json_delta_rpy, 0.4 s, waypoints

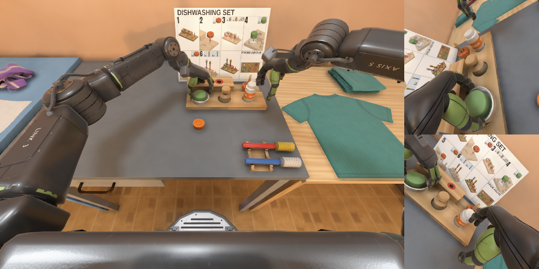R 535 -226 973, 0 0 -100, 99 14 0, 66, tips 15 6 125, 23 87 125, 6 87 125, -10 40 66, -21 39 60. L 615 5 892, 0 -1 -100, -41 91 -1, 70, tips 15 -4 125, 23 -90 126, 6 -89 125, -10 -41 65, -22 -39 59. Base. Head 0 54. Camera 96 -1 1311, 58 0 -82, 0 -100 0

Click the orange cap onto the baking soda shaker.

{"right": {"position": {"x": -0.2, "y": 0.1, "z": 0.8}, "rotation": {"roll": 0.0, "pitch": 0.0, "yaw": -0.1}, "grip": 0.70, "thumb": {"thumb_x": 0.1, "thumb_y": -0.3, "thumb_z": 0.1}, "index": {"index_x": 0.0, "index_y": 0.2, "index_z": 0.0}, "middle": {"middle_x": 1.0, "middle_y": 1.0, "middle_z": 0.0}, "ring": {"ring_x": 0.0, "ring_y": 0.1, "ring_z": -0.5}, "little": {"little_x": 0.2, "little_y": 0.0, "little_z": 0.0}}, "left": {"position": {"x": 0.0, "y": 0.0, "z": 6.0}, "rotation": {"roll": -0.3, "pitch": 0.1, "yaw": 0.5}, "thumb": {"thumb_x": 0.1, "thumb_y": -0.2, "thumb_z": 0.0}, "index": {"index_x": 0.4, "index_y": -0.5, "index_z": 0.0}, "middle": {"middle_x": 0.0, "middle_y": -0.6, "middle_z": 0.1}, "ring": {"ring_x": 0.0, "ring_y": 0.0, "ring_z": 0.1}, "little": {"little_x": 0.2, "little_y": -0.1, "little_z": 0.0}}, "head": {"pan": 0.1, "tilt": 0.0}}
